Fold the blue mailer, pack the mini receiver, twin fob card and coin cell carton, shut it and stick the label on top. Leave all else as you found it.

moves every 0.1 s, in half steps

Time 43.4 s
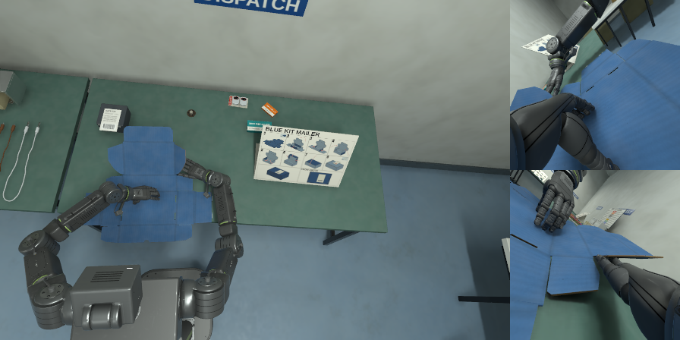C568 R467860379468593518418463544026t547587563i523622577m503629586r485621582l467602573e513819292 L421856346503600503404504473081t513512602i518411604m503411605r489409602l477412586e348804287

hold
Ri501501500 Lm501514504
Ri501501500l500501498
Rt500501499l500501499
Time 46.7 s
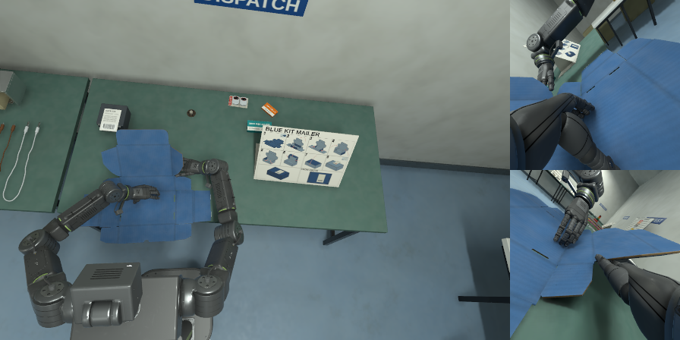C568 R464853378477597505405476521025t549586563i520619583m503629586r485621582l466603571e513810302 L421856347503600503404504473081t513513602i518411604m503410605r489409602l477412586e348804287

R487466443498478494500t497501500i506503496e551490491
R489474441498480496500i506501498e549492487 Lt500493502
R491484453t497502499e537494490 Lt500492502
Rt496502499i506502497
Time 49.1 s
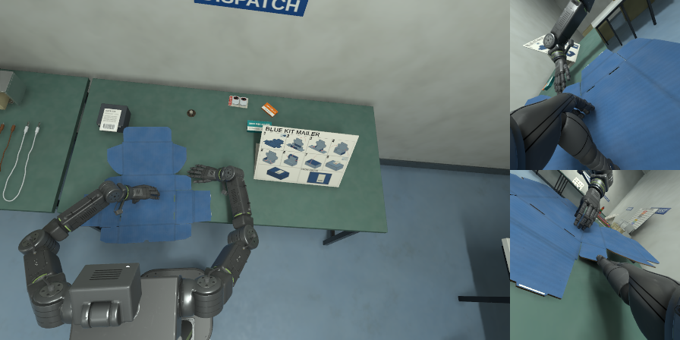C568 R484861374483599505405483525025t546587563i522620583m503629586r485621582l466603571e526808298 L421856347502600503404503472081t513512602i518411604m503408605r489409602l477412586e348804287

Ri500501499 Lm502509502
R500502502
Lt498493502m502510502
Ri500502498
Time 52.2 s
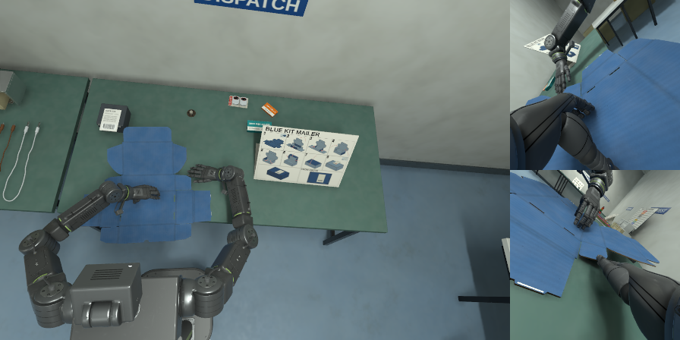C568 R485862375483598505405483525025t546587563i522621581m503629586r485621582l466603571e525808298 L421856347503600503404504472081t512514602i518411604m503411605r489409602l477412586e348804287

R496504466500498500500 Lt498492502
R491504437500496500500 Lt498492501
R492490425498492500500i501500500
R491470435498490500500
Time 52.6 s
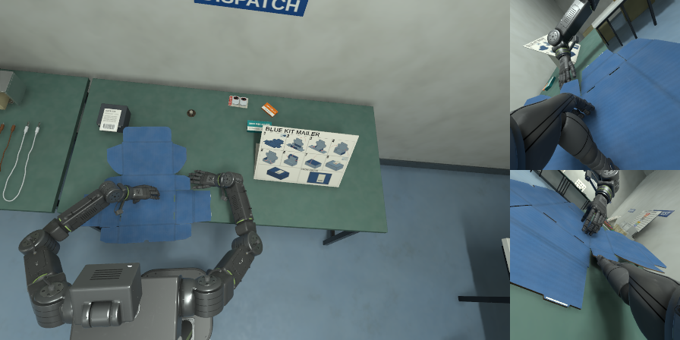C568 R484861366484599504404483522025t546587563i522621582m503629586r485621582l466603571e530811292 L421856347503600503404504472081t512513602i518411604m504411605r489409602l477412586e348804287

R483454447 Lm501512502
R471450448
R463456446e534496470
R461466444500502502500i502501498
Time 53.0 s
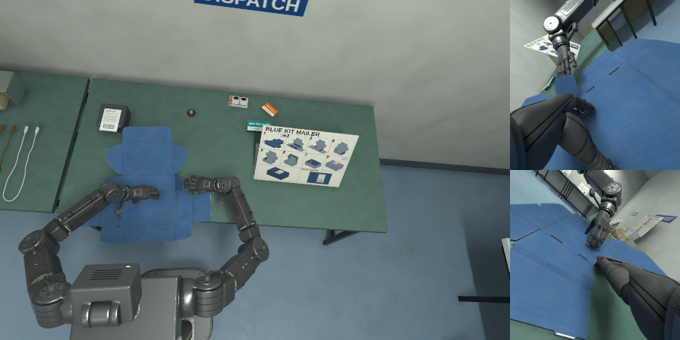C568 R479854358484599504403484520025t546587563i522620582m503629586r485621582l466603571e536811287 L421856347503600503404504473081t512513602i518411604m504411605r489409602l477412586e348804287

R461474444500504502500i502501498
R459478446500506502500
R446486455500512502500i501502496
R434496466500516502500i500502497m501501499 Lt498493502m501511503
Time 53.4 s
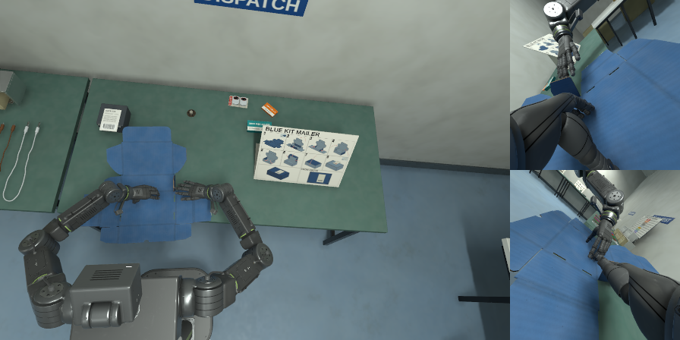C568 R472851349484599505405483525024t546587563i523619583m503628587r485621582l466603571e540811281 L421856347503600503404504473081t512513602i518411604m504411605r489409602l477412586e348804287

R427508480500520502500i499502497m502501498
R428516492500522500500m502501498 Lm500511503
R440522503500516500500
R451524509m501502499 Lm500510502
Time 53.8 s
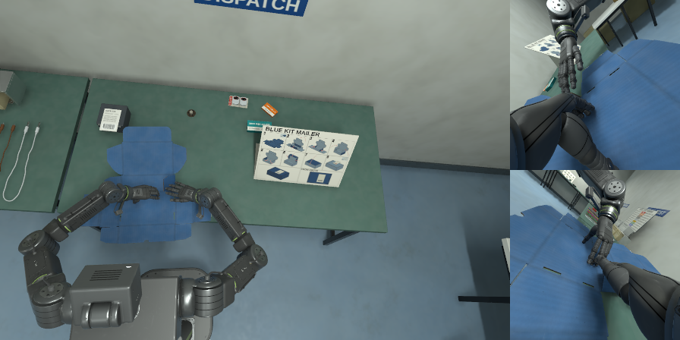C568 R462853348484599506408483535024t546587563i522619583m504629585r485621582l466603571e535815280 L421856347504600504404505473081t512513602i518411604m503412606r489409602l477412586e348804287

R469518510m500502499 Lt499492502
R490510503500502500500m500501500 Lm501509501
R525508477502512504500m500501499 Lt499493501
R559508451504522506500m499500500
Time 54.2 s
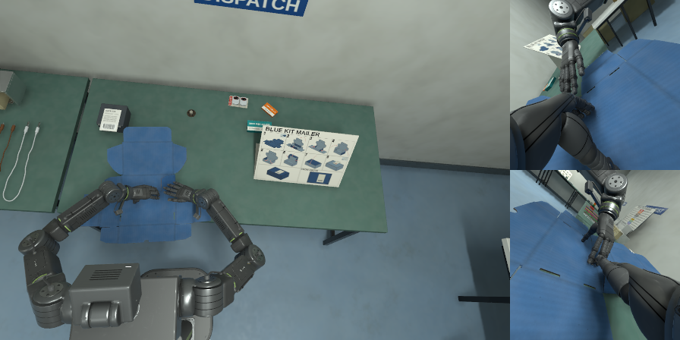C568 R461855347483598507410482539025t546587563i522619583m504631584r485621582l466603571e533817280 L421856347503600503404504473081t512513602i518411604m504411606r489409602l477412586e348804287

R582510430506528508500
R592512423507532510500 Lm500509501
R594516425507532510500 Lt499493502
R596520431505534510500
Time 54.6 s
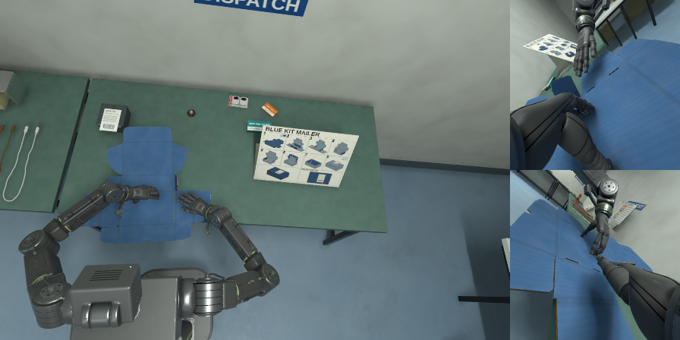C568 R476857336479597514419475553025t546587563i522619583m504630584r485621582l466603571e546814262 L421856347503600503404504473081t512513602i518411604m503411605r489409602l477412586e348804287

R597530441505534510500
R593536455506532508500 Lm500508502
R568528472506522506500
R537518486 Lt500493501m500507502
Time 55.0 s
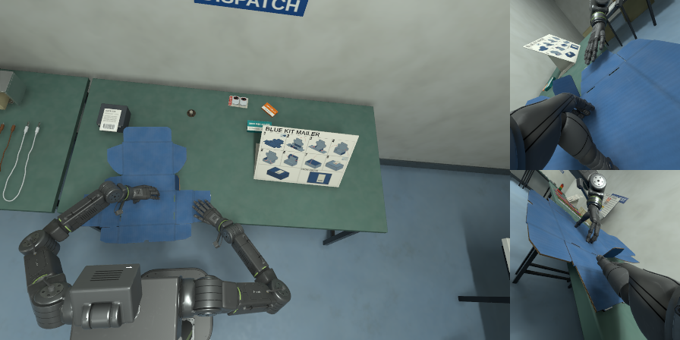C568 R489862329477595521430469564025t546587563i522619583m504630584r485621582l466603571e555807248 L421856347503600503404504473081t512513602i518411604m503411605r489409602l477412586e348804287

hold
Lm501507502
Lt500493502
R500500500 Lt500493502
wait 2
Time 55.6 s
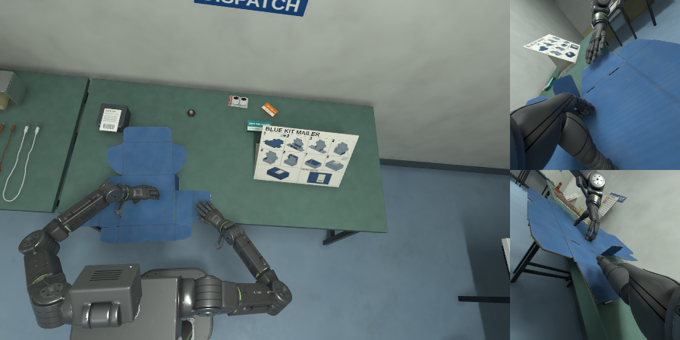C568 R490862329477595522431469565025t546587563i522619583m504630584r485621582l466603571e556806247 L421856347503600503404504473081t512512602i518411604m503411605r489409602l477412586e348804287

Lt501493502
Lm500506502
Lt501494501
hold
Ri500501498
Lt501493502
hold
hold
Lt501493502m501506502
Lm501505502
Lt501494501
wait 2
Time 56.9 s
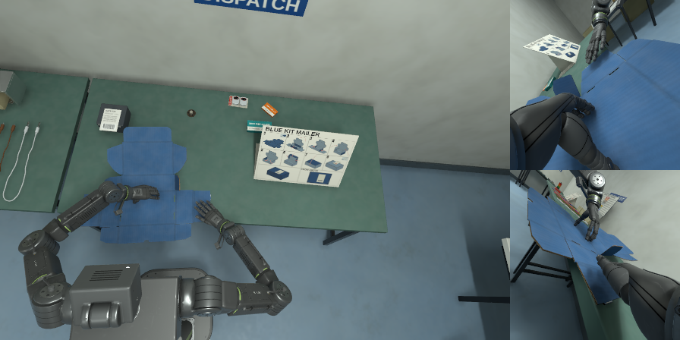C568 R490862329477595522431469565025t546587563i522619584m504630584r485621582l466603571e556806247 L421856347503600504404504473081t512512602i518411604m504411606r489409602l477412586e348804287

Lm500505501
hold
Lt501495501
hold
hold
hold
Lt502494501
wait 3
R506514504
R512526507 L500518496
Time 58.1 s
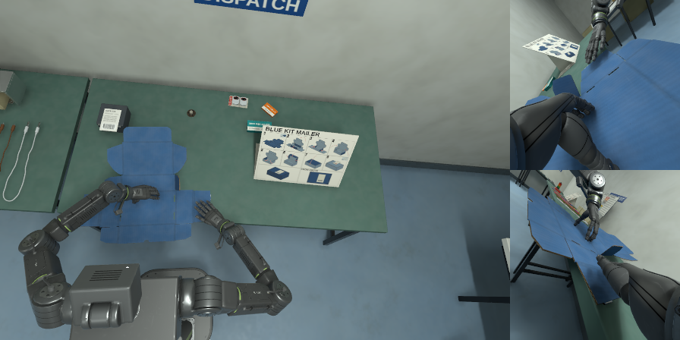C568 R490863329477595522431469565025t546587563i522619584m504630584r485621582l466603571e556806247 L421856347503600503404504473081t512512602i518411604m504410605r489409602l477412586e348804287

R512534507 L500512496
R506534502498502500500 L500506496
R499526490498504500500 L500504496498504500500
R493514478500508500500i501502497 L500504496498508500500
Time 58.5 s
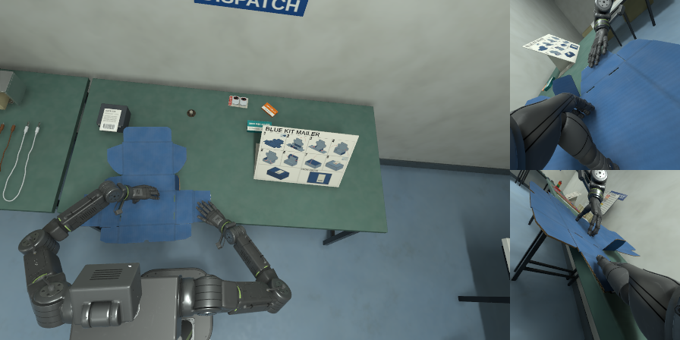C568 R491868330477595521431469565025t546587563i522619583m504630584r485621582l466603571e555807248 L421856347503600503404504473081t513511602i518411604m503410605r489409602l477412586e348804287

R490506465500512500500 L500504494500512500500
R488504457500516498500m500499501 L500506494500516498500t501497501
R488502457500516498500 L500506494500516498500t500497501m501504501
R490502461500514498500i501497503 L498508496500514500500
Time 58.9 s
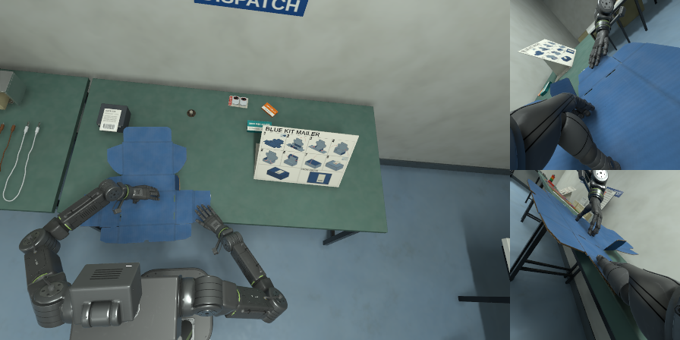C568 R490868324479595523437468571026t546587563i522621581m503630584r485622581l466603571e551810239 L421856346504600503402504481081t515510602i518411604m503413606r489409602l477412586e349804288

R493502474i502500499 L498514496500510500500t499497501m501501500
Ri502500498m501498501 L498520496t498497501
R498504494498502498500i502500498 Lm502500500
Ri502500498m501498502 L496520496t496496501m502499500
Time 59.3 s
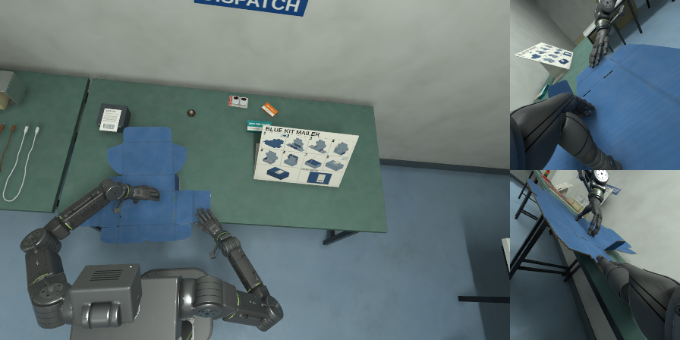C568 R489868321480595524439468573025t546587563i522620582m504629584r485622582l466603571e549812234 L421856346503600503401504484081t516510603i518411604m502414606r489409602l477412586e349804288

Ri502500497m501498502 L496520498498502500500
Rm500496504 Lt495496500m503498500
Rm500498503 L496520498m503498500
Ri500500499m500498503 Lt494496500m503497500
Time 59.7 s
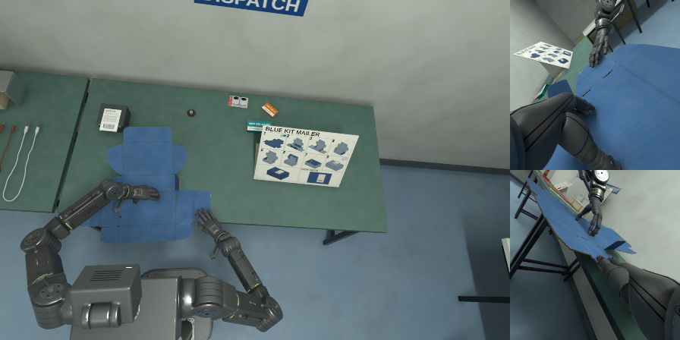C568 R489868321480595524440468573025t546587563i524620580m504629584r485622581l466603571e548812233 L421856346503600502401503484081t516510603i518411604m502413605r489409602l477412586e350804289

Ri499500501
Ri499500502 Lt493496501
Ri499500502m501497504 Lm503498501
Ri499499503 Lt492496500
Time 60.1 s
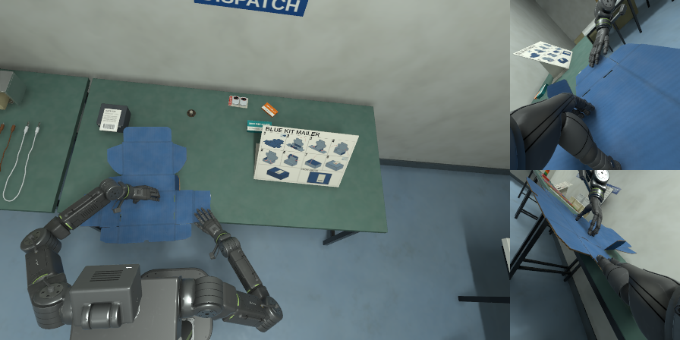C568 R489868321480595524440468573026t546587563i523621580m503630584r485622581l466603571e548812233 L421856346502600502401503484081t515510603i518411604m504411605r489409602l477412586e350804289

Ri499500500m501496504r500499502 L496520498t492496500m502497501
Ri499499501m501497504
Ri500500499m501497504 Lt491496500
Ri500500501m501496504r501498502
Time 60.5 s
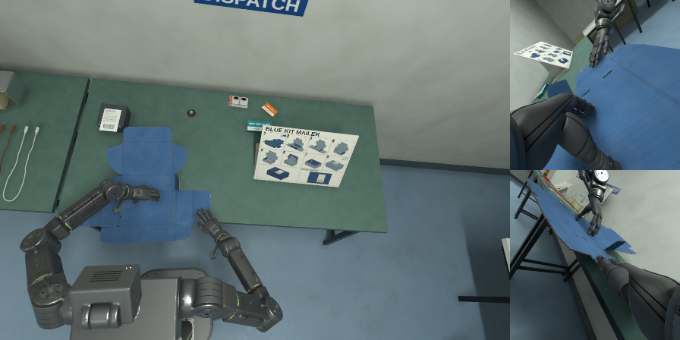C568 R489868320480595525440468573026t546587563i522621581m503630585r485622582l466603571e548812233 L421856346502600502401503483081t515509603i518411604m504410605r489409602l477412586e349804288

Rm501495505r501497503
Rm501495505 Lt491496500
Ri500500499m501496503r501500500
Ri500499500 Lt490496500
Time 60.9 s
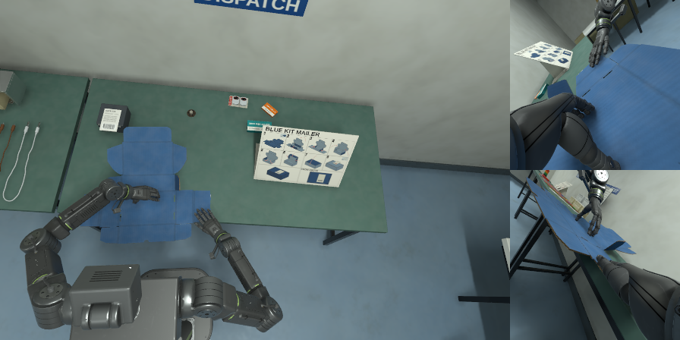C568 R489868321480595525440468573025t546587563i522621581m503629585r485621583l466603571e548812233 L421856346502600502401503483081t514509603i518411604m504410605r489409602l477412586e349804288

R500504500m501497503
Ri500500499m501498503r500500499
Rr499500500
Rm501497504 Lt489496500m501498500
Ri500501498
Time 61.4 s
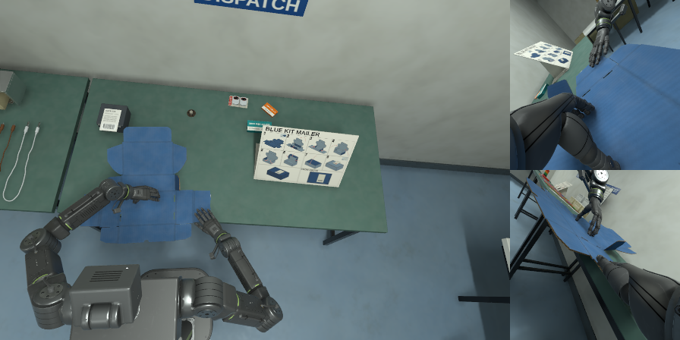C568 R489868320480595525440468573025t546587563i522620582m504629585r485622582l466603571e548812233 L421856346502600502401503483081t514509603i518411604m504410605r489409602l477412586e349804288

Rm501496504
Ri501501498
Ri501501497
Ri501500497 Lt489495499
Rm501496504
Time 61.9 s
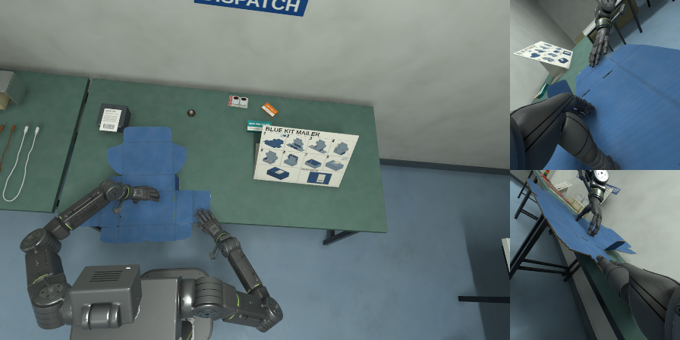C568 R489868320480595525440468573025t546587563i523621581m504629585r485622582l466603571e548812233 L421856346502600502401503483081t513509603i518411604m503410605r489409602l477412586e349804288

Ri500500498
R500490502i500499501m501496505 Lt488495499m501499501
R498470500i499500502m501495505 Lt487495499
R485458477500498500500i499499503m501496505
